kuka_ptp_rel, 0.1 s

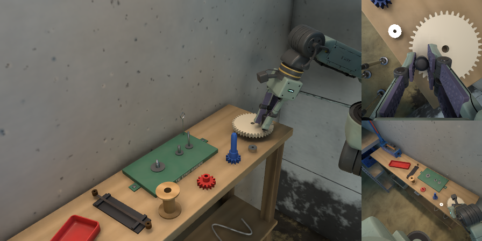R joints 84 89 -48 139 -59 95 7, 510 -18 62, 22 30 -93, 82 -58 0, 17. Torso joints 534. Camera 121 677 552, 62 -58 -53, -71 -71 -6

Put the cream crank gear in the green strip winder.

PTP_REL {A1 -1.82, A2 3.10, A3 1.37, A4 -2.16, A5 1.61, A6 -0.24, A7 2.04}
GRIP(0.2)
